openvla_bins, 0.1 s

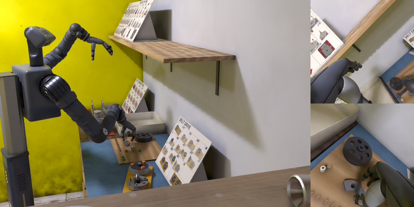R -175 229 2124, -14 97 21, 96 7 29, 23, tips 15 20 124, 15 74 126, 7 43 74, -10 40 66, -21 39 59. L -329 -294 2046, 25 91 34, -96 28 -5, 96, tips 15 12 123, 21 -106 124, 4 -106 125, -13 -107 122, -28 -104 102. Camera 1609, -1 -97 -26

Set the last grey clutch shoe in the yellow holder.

128 132 130 128 128 128 62 128 128 128 128 128 128 128 128 128 128 128 128 128 128 128 128 128 128 128 128 128 255 128 128 128 128 128 128 128 128 128 128 128 128 128 128 128
